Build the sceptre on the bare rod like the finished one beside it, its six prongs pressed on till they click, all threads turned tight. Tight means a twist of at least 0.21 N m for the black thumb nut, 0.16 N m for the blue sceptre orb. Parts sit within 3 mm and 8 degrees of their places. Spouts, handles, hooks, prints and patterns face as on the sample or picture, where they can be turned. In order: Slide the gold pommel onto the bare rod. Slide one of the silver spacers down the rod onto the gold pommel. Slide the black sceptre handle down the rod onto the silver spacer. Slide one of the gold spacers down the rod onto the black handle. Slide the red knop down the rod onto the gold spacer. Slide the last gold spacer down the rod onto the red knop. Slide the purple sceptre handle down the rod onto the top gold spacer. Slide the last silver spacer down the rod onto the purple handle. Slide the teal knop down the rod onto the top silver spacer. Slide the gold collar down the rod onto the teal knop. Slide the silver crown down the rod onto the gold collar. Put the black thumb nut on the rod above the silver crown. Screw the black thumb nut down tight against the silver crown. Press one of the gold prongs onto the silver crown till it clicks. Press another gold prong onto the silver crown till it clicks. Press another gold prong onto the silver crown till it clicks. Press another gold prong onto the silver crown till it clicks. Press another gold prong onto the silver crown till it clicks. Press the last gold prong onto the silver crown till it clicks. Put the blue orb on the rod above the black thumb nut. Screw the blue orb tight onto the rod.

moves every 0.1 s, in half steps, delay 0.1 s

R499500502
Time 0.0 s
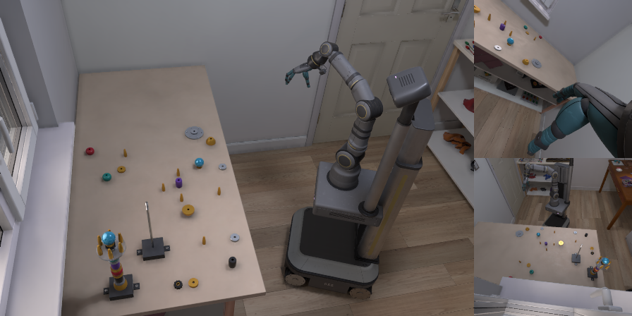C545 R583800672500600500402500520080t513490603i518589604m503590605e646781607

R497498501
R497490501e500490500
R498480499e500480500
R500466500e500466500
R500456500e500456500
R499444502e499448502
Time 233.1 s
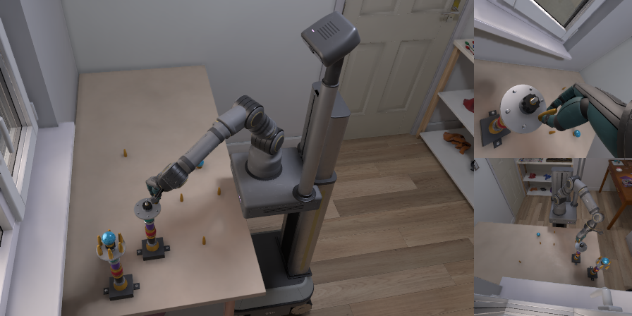C545 R445796493500600500433500574001t513530605i514550605m505538553e518729530

Rt502509497i501491497
Rt500503499i500497499
Rt500499500i500501500
Rt500499500i500501500
Rt500498500i500502500
Rt500498500i500502500
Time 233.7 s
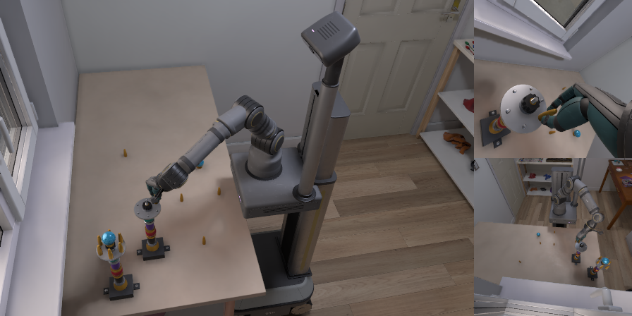C545 R445796493500600500433500574003t513529605i513552606m505538553e518729530

Rt500493500i500505500m500500501
Rt500495500i500504500m500501503
Rm500498506
Ri499500500m500499506
R498500504m500498504
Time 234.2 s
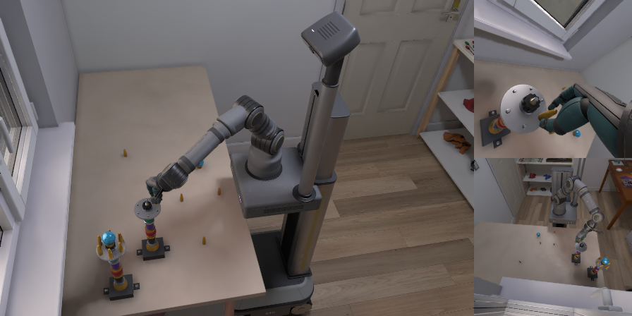C545 R445796493500600500433500574011t513523605i513557606m505537557e518729530

Rt500506500i500495500m500500504
Ri500494500
Rt500506500i501493500
Rt500506500i501493500
Rt499501499i500497499
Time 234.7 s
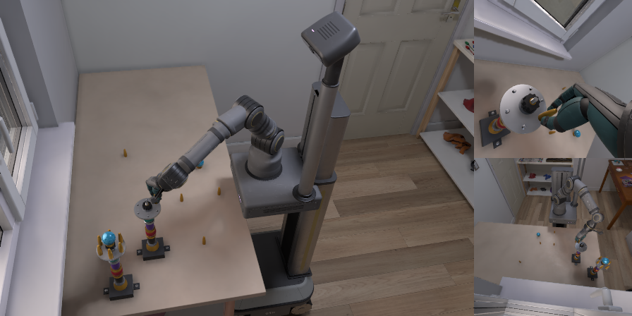C545 R445796494500600500433500574003t513528605i513551606m505536562e518729530

Rt500505498i501494498m500500499
Rt501510496i502491496m500500497
Rt502512496i502489496
Rm500500497
Rm500500497
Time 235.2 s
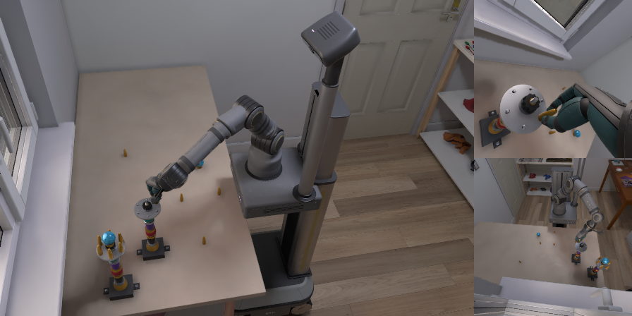C545 R445796494500600500433500574001t513529604i514549605m505537560e518729530

hold
Rm500500497
hold
hold
R499504502t501514495i502486495m500500498
R499510502t503525489i504476488m500501498
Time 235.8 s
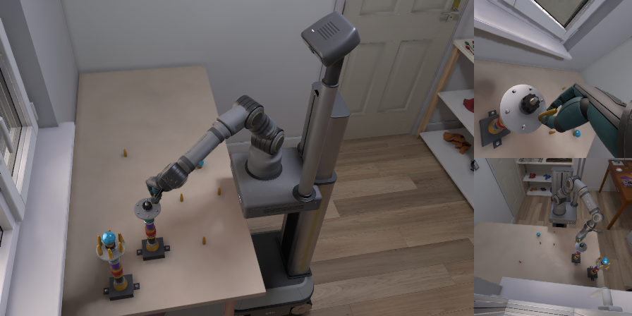C545 R445796494500600500433500574001t513529604i514549605m506537555e518729530

R499516502t505534481i507467480
R499522502
R499526502i507467480m500500499
R499530502i507467479
R499530502
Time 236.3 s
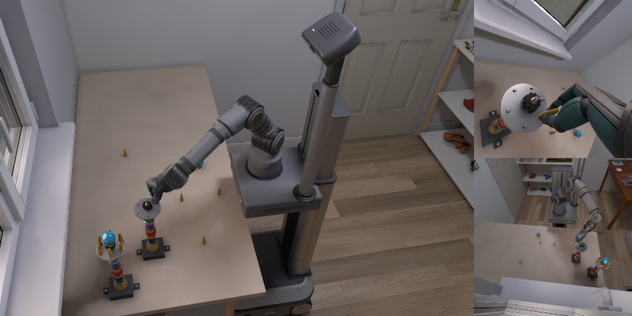C545 R445797494499600500433500574000t513530604i513549605m506538553e518729529

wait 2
R497526501
R497518501
R497508501
R499498502
R499490502
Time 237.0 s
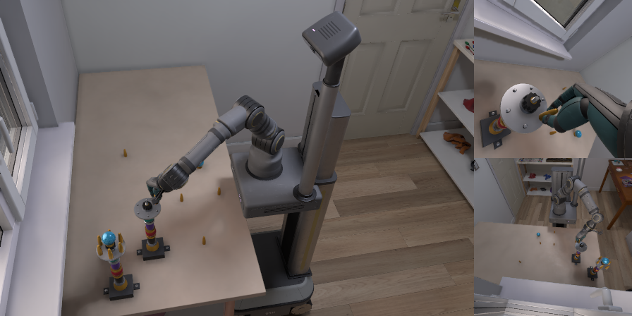C545 R445797494499600500433500574000t513530604i514548605m506538553e518729530

R499490502
hold
R499492502
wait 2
Rt502519493i503482492
R499492502500498500500t500501500i500500501
Rt500499500i499501500
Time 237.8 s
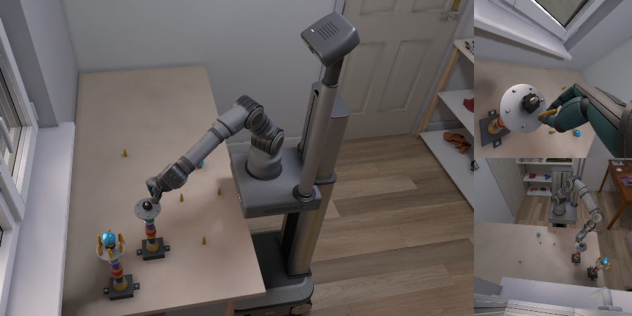C545 R445796494500600500433500574001t513530604i514548605m506537553e518729530

Rt500499499i499501499
Rt500498499i499501499
Rt500498500i500502500
Rt500494500i499506500m500500503
Ri500505500m500499503
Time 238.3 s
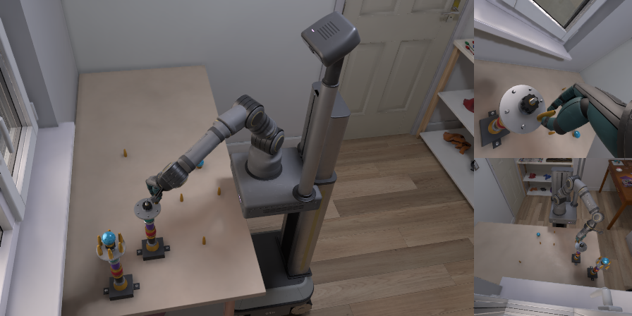C545 R445795494500600500433500574004t513527604i513551605m506537553e518729530

Rt500497500m500499506
R499496502i500501500
R499472502
R501444503t500497500i500503500m500501503
R520434515m500500502
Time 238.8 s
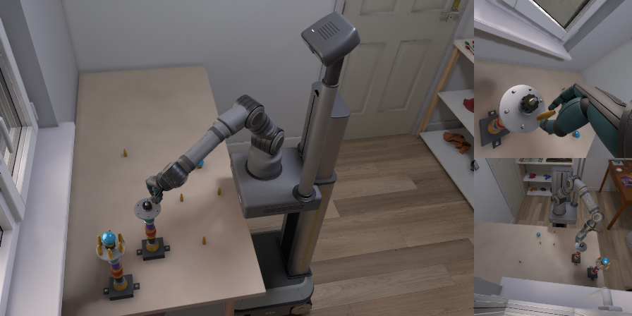C545 R445794493500600500433500574011t513522604i513556605m506536559e518728530

R542446528498498499500
R566494538500494500500m500500502
R583544541500492500500
R588588532500490500500
R587612521501490498500
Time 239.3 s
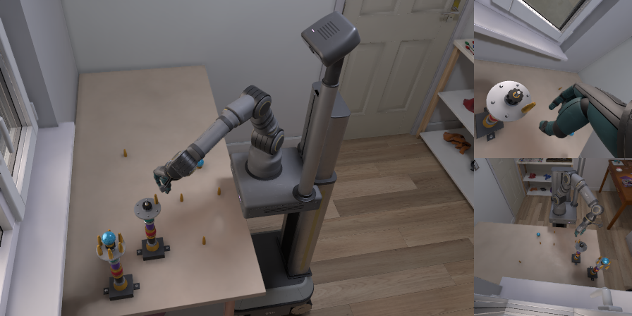C545 R455790499500600500430500572015t512520604i513559605m506537562e526722539

R582624510501490498500
R577628502501490498500
R575630497500488500500
R572632493498488499500
R570634492498488499500
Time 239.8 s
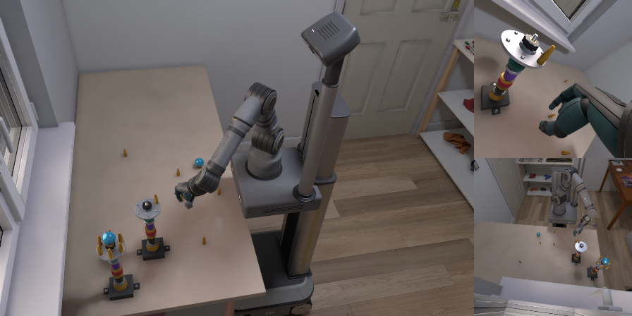C545 R470814500500600500425500567015t512520604i513559605m506537563e528723536

R567634491498488499500
R563632489500488500500
R558628490500490500500
R545610491501492498500
R530588495
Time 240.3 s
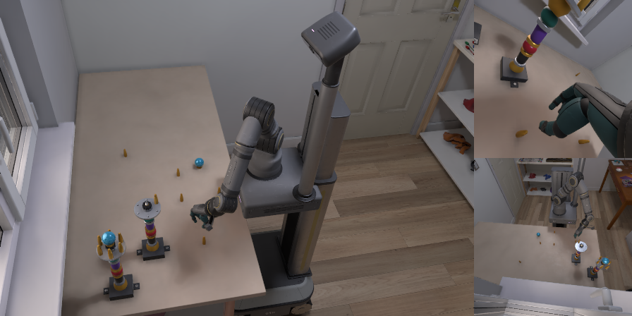C545 R482838497499600500421499561015t512520604i513559605m506537563e527728526

R516556498
R506530500498498499500
hold
hold
hold
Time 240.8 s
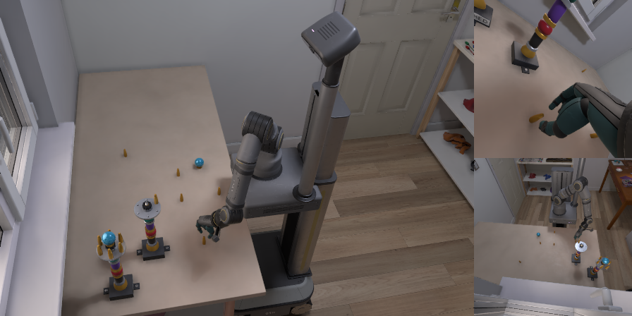C545 R486850497500600500419500559015t512520604i513559605m506537563e526734518

hold
hold
R496520505
R491540507
R491556507
R493558506t500502501i499498500e486540466
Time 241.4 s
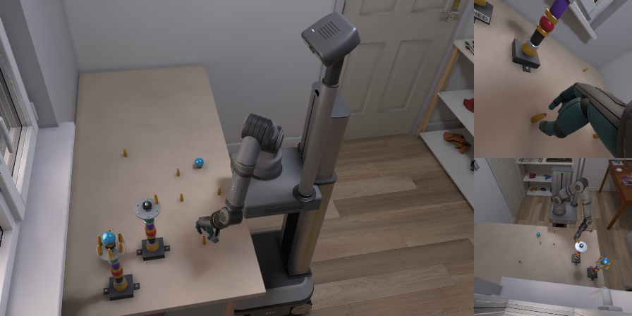C545 R485854497500600500419500559015t512520604i513559605m506537563e525737515

R496542505t500504501i499495500e488530476
Ri500495500
Rt500505500i500495500
Rt500506500i501495500
Rt500506500i501495500
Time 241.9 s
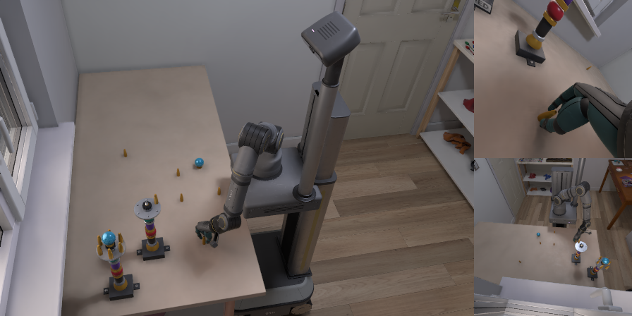C545 R485860497500600500419500559008t513525605i513554605m506537563e524741512

Rt500506500i501495500
Rt500506500i500495500
Rt500504498i500496498m500500499
Rt501508497i501492497m500500498
Rt501511495i502489495m500500497
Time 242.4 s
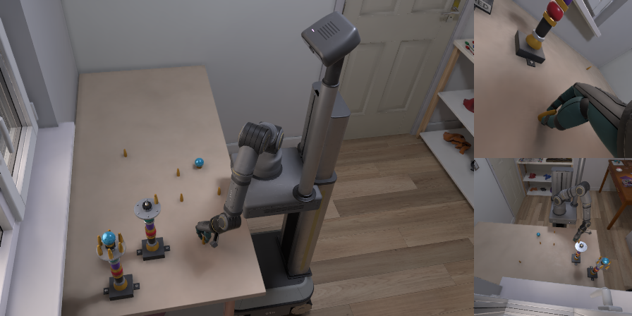C545 R485860497500600500419500559002t513529605i513550605m506537562e524741512

R498484499t501511496i502490496
R496452498500498500500t501511496i502489496m500500497
R488416493500492500500
R475386483500482500500m500500497
R461370473500472500500
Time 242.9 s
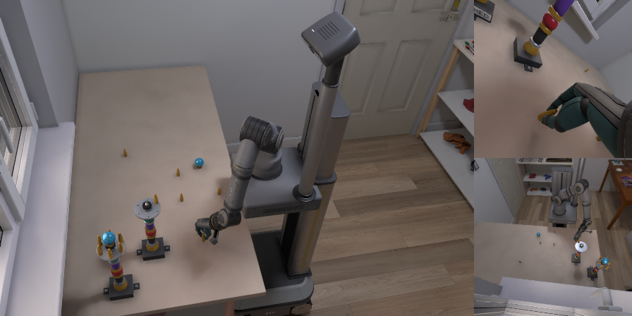C545 R484850496500600500417500556001t513530604i513550605m506537558e525734518

R452364465500466500500
R444362462500462500500m500500497
R441364460499460502500
R438364461497458501500
R436366462497458501500m500501498
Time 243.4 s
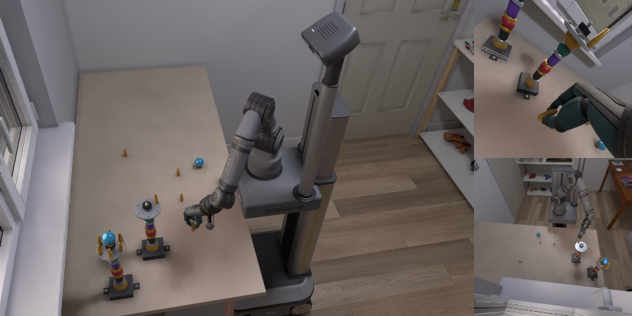C545 R473824489500600499406500535001t513530604i513550605m506537554e528724533

R429366462500456500500
R425370462500454500500
R415376465500454500500
R406382470500452500500
R396398474500452500500
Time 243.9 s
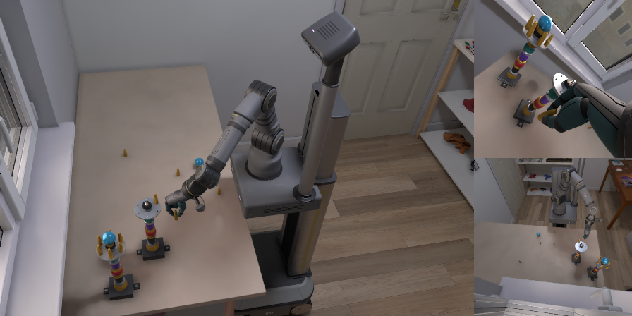C545 R461801482501600499400501509001t513530604i513550605m506538553e528721541

R385418480502450501500
R392456488501456503500
R418498494501468503500
R451522499
R478524500
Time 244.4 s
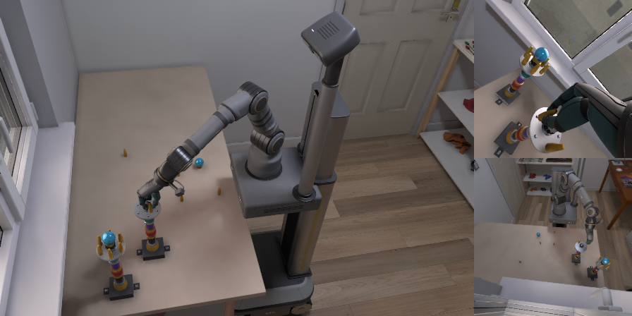C545 R442790479501600500402501480001t513530604i513550605m506538553e521723540

hold
R497506501500498500500
hold
R499500502
hold
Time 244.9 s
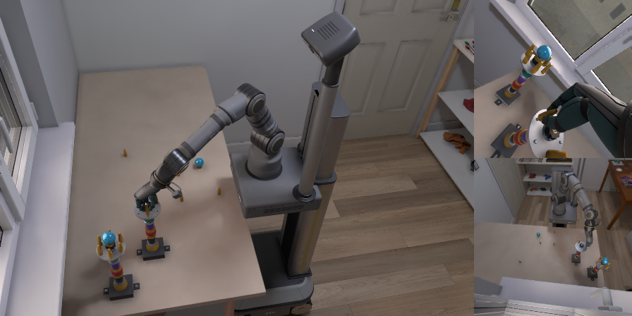C545 R440793479500600500402500478001t513530604i513550605m506538553e519724539

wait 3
R499506502
R498512504
R498518504
R498518504
R499514502
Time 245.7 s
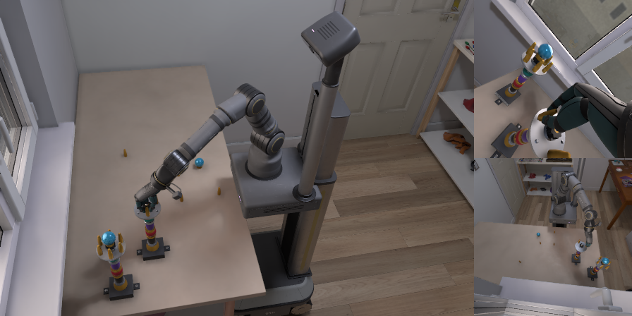C545 R440795479500600500402500478001t513530604i513550605m506538553e519724539

hold
hold
hold
hold
R499506502t502519493i503481492m500500501
R499512502t504530485i506471484
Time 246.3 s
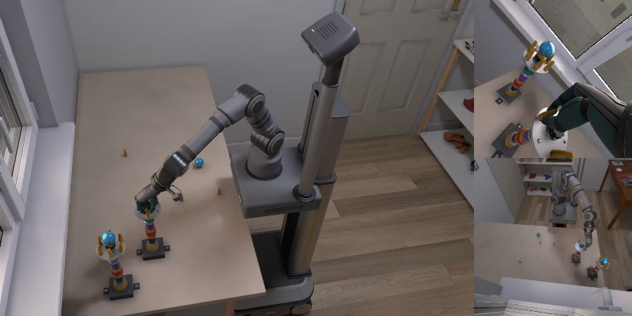C545 R440796479500600500402500478001t513530604i513550605m506538553e519724539

R499518502t505534481i506467479
R499524502
R498528504m500500499
R498532504t508533481i507468480
R498532504t507533481
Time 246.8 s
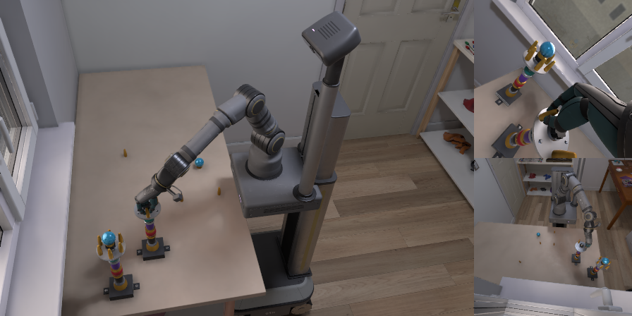C545 R440797479499600499403499478000t510531604i514549605m506538553e518725538

hold
hold
hold
R496520505
R498510506
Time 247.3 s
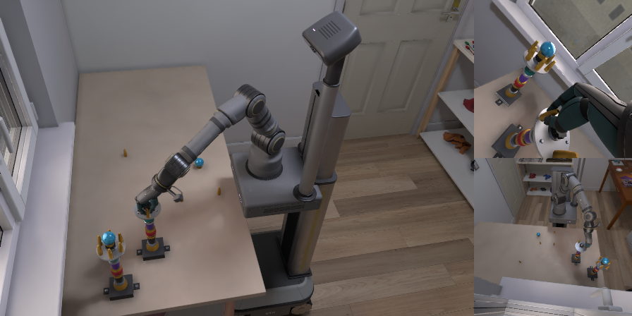C545 R440797478499600499403499478000t509531603i513549605m506538553e518725538

R498500506
R498492506
R498492504
R498492504
hold
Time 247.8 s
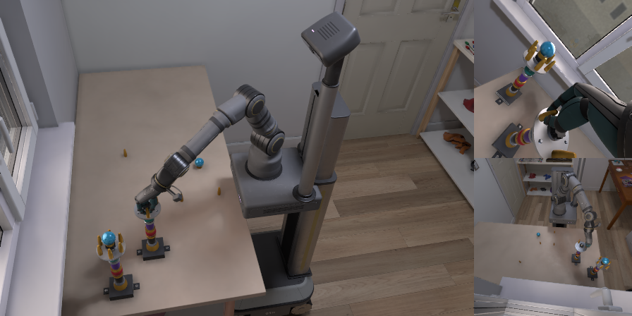C545 R440796478500600500402500478000t510531604i514548605m506538553e519725539

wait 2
Rt503519493i503482493
Rt500501500i500500501
R498494504t500499500i499501500
Rt500499499i499501499
Rt500499499i499501499
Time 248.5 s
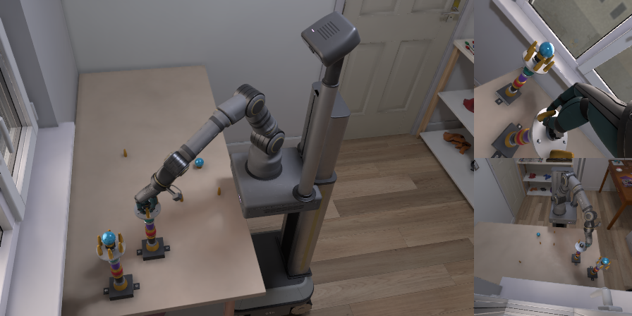C545 R440796479500600500402500478003t510529604i514550606m506538553e519724539

Rt500498499i500502499
Rt501493500i499506500m500499504
Rt502494501m500499503
R499482502t502496501i499503501m500499506
R499452502t502499501m499500504
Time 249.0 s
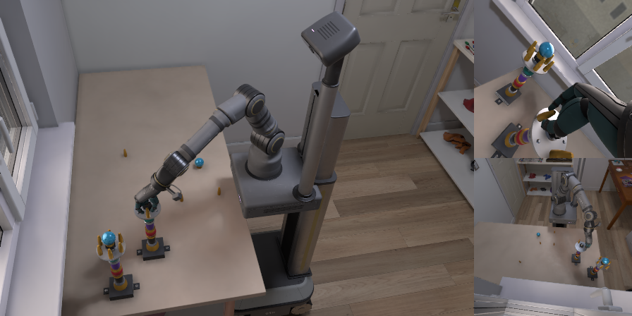C545 R440795479500600500402500478011t511522604i513556605m506537556e519724539

R490428518500502500500t501497500i500503500m499500504
R476422546500506500500t501497500m500501503
R460444581500512500500m500500502
R444478609500516500500m500500502
R437512625500518500500i500501500
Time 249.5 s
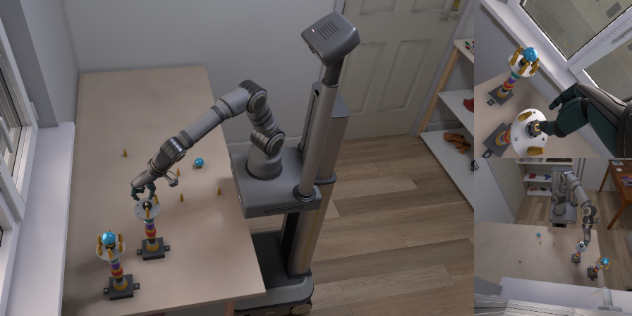C545 R436784486500600500402500481016t513519604i513559605m505537561e520723542

R435534635500520500500
R436546638500520500500
R440552638500520500500
R443556637500520500500
R446560636500520500500
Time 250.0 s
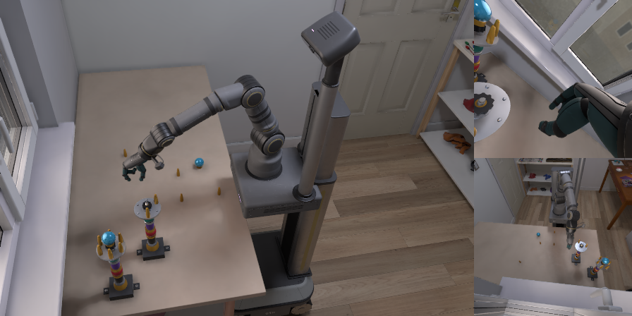C545 R424791511500600500400500494016t513519604i513560605m505537562e519722547

R448564636500520500500
R450564635500520500500
R452568636500520500500
R453568634500520500500
R453570634500520500500
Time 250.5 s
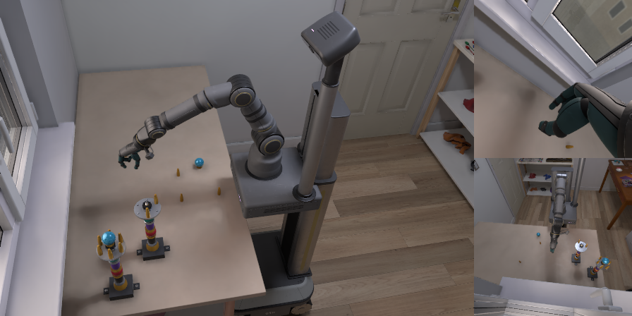C545 R415803537501600500400501507016t513519604i513560605m505537562e512724551

R455570635500520500500
R455572633500520500500
R455570633501520503500
R456572631501520503500
R458572632502520501500
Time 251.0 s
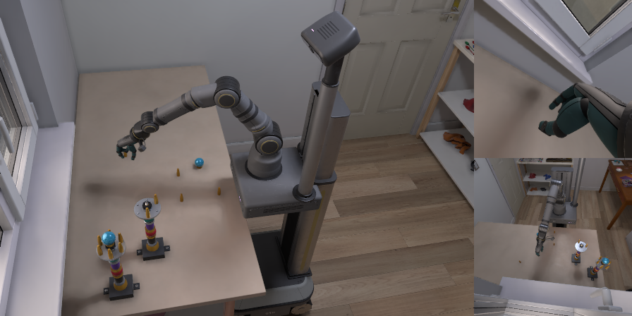C545 R405818565500600500402500522016t513519604i513560605m505537562e499732558

R458574632500520500500
R458574632500520500500
R458576632499520502500
R459578630499520502500
R460578628499518502500
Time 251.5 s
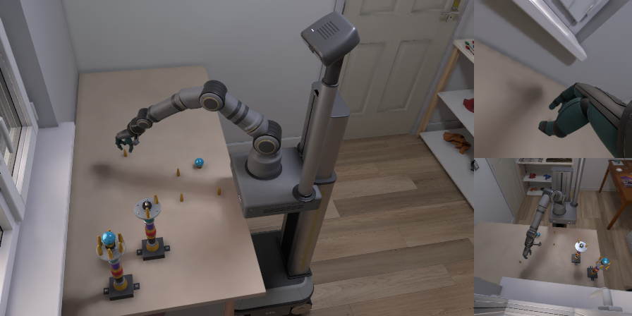C545 R398832588501600500406501534016t513519604i513560605m505537562e490742567

R462580623502518501500
R466578607502516501500
R475570581502512501500
R483554551
R492532525
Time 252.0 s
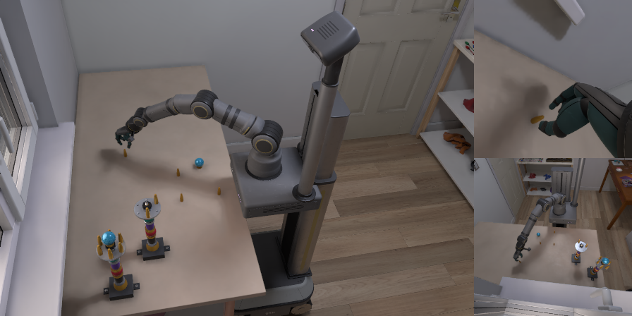C545 R391847610501600500410501544016t513519604i513560605m505537562e482761577

hold
hold
R500500500
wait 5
R501498498
hold
hold
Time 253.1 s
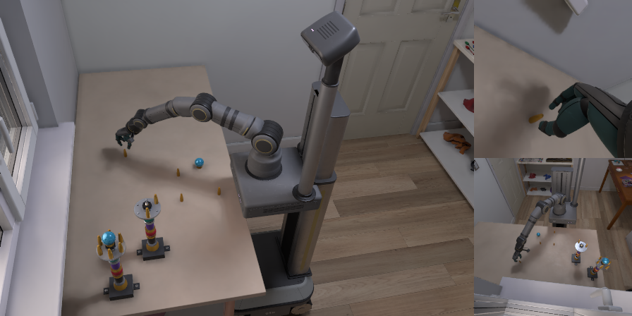C545 R391849612500600500410500544016t513519604i513560605m505537562e481765579

hold
hold
R495522502
R492542503
R492560503
R495560502t500503500i500497500
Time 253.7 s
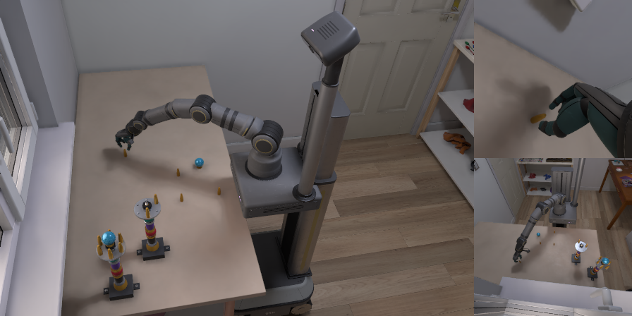C545 R390853612500600500410500544016t513519604i513560605m505537562e480768579

R497544501t500505500i500495500
Ri500495500
Rt500504500i500495500
Rt500504500i500495500
Ri500495500
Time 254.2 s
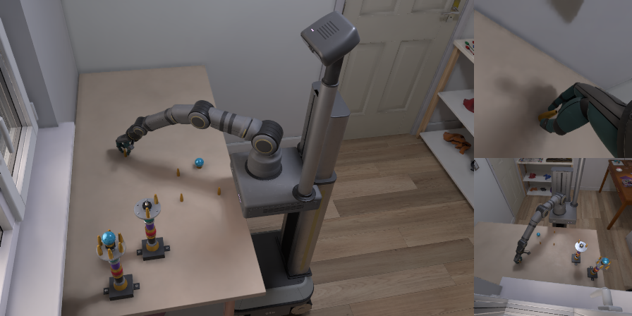C545 R390860612500600500410500544007t513525604i513553605m505537562e479775580

Rt500504500i501495500
Rt500504500i501495500
Rt500501500
Rt500504499i500495498
Rt501508497i501492496m500500498
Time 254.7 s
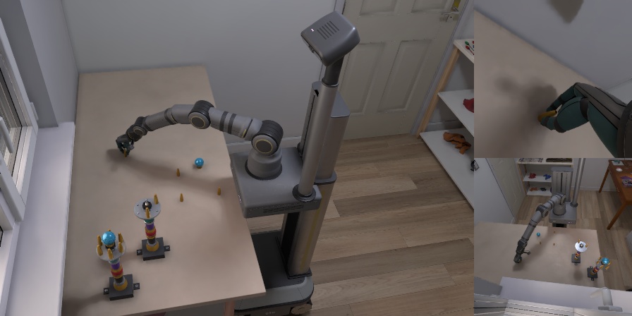C545 R390860612500600500410500544003t513527605i514549606m505537562e479775580

R502484496t501511496i501490496m500500497
R504456491500496500500
R510428470500488500500i502490497m500500497
R521412439500476500500
R530408408500464500500m500500497
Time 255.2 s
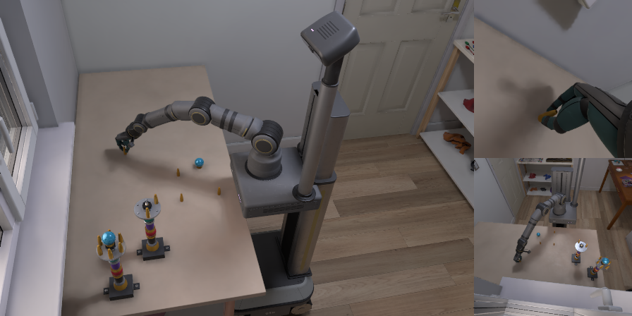C545 R391852609500600500408500540001t513528604i514548605m505537558e480766579

R538410388500456500500
R542416379498452499500
R543420375498450499500m500500498
R542422372499448497500
R543424371501448498500
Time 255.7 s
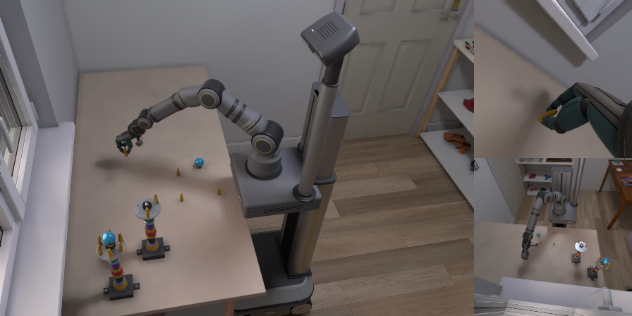C545 R398835586500600500401500510001t513528604i514548605m505537555e490746578

R543426371501448498500m500500498
R543426371498448499500
R543428371498446499500
R543426371498446499500
R543428371500446500500
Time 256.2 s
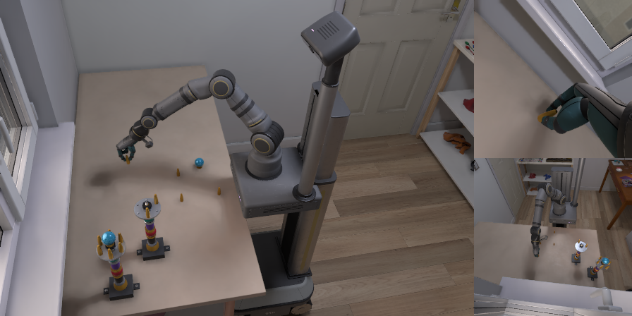C545 R406821561500600500403500476001t513528604i514548605m505537553e499735577

R543428371498448499500e528476501
R543430371498448499500e522482500
R542430372499448497500e516488498
R542430372500448500500
R543430371500448500500
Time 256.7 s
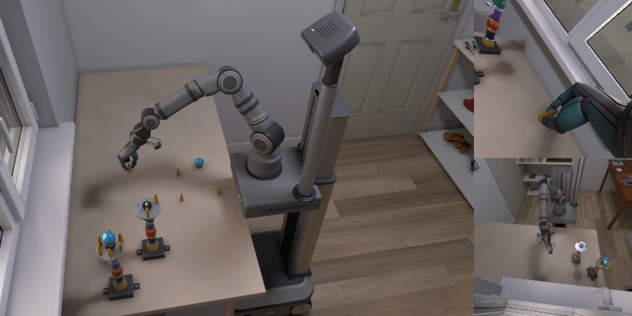C545 R414807536500600501417500444001t513528604i514548605m505537553e503731576

R543432371498448499500
R544432369498448499500t502510497m500501499
R543436371498446499500
R544438369500446500500
R542446372500448500500
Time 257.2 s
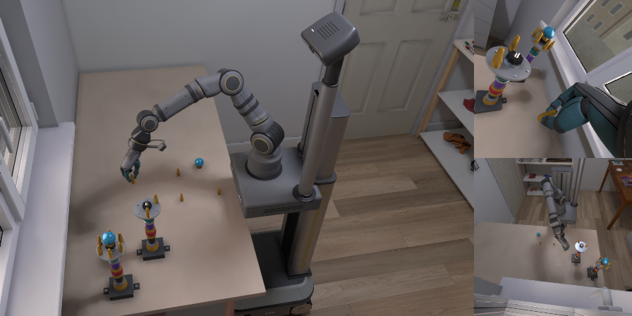C545 R423795511500600500442500418002t513528604i514548605m505538552e502731572

R543456375500450500500
R536478392498456499500
R527506420498466499500
R516522450
R508522475500490500500
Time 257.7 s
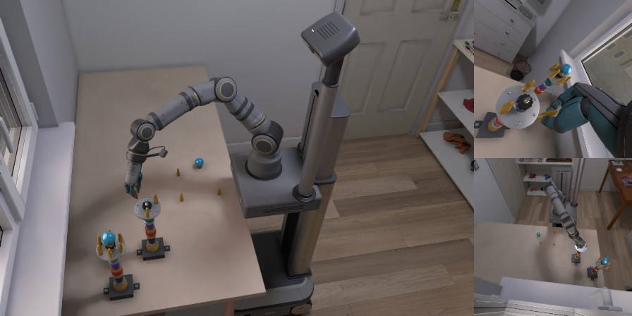C545 R429791491500600500467500406002t514528604i514548605m505538552e495736566

R504512491500496500500
hold
hold
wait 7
R498498504
hold
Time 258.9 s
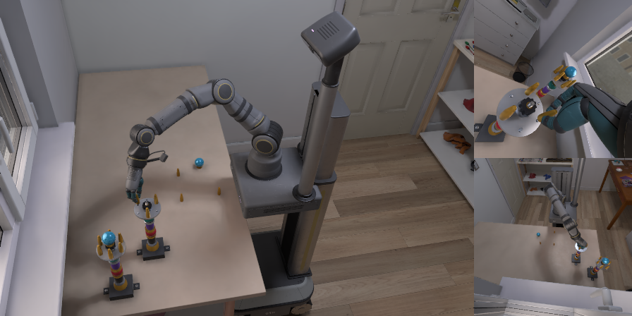C545 R430793490500600500468500405002t514528604i514548605m505538552e495736565

hold
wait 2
R499506502
R499512502
R497518503
R497520503
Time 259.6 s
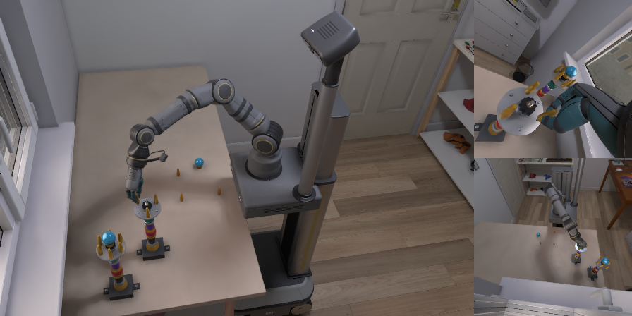C545 R429794490500600500468500405002t514528604i514548605m505538552e494737565

R499514502
hold
hold
R499500502
R499500502
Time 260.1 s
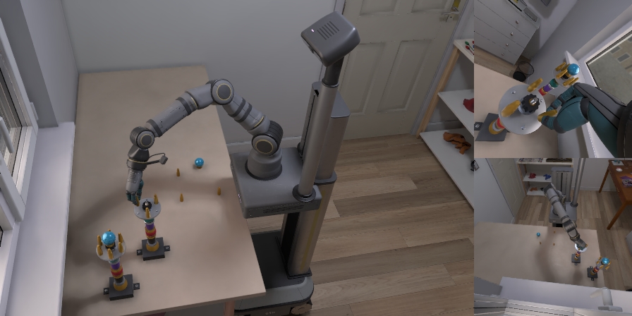C545 R429796490500600500468500405002t514528604i514548605m505538552e494737565

hold
R499504502t503518493i503481491m500499501
R499508502t505529486i506471483m500499502
R499514502t505533482i507468479m500500501
R499520502
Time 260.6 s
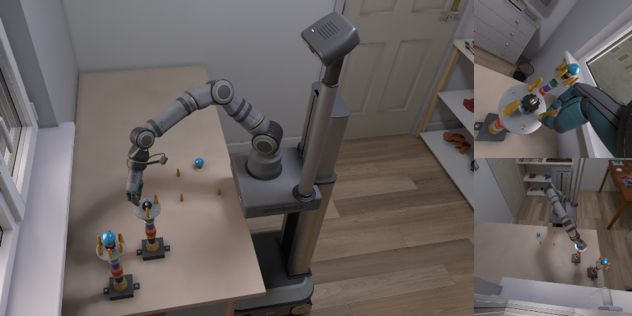C545 R429796490500600500468500405001t514529604i513547605m505537553e494737565

R499526502
R499530502m500500499
R499532502t503533482
hold
hold
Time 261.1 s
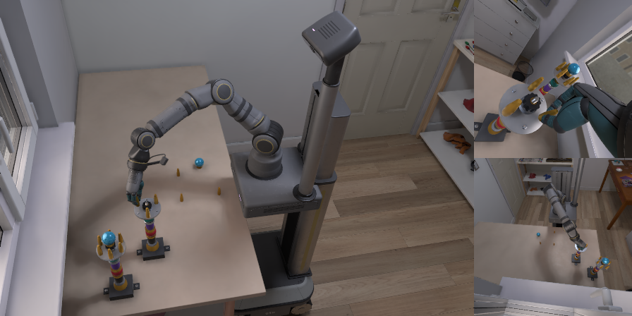C545 R429797490499600499468499405001t514529604i513548605m505538553e493737566

hold
R499524502
R499514502
R499504502
R499496502
R499492502
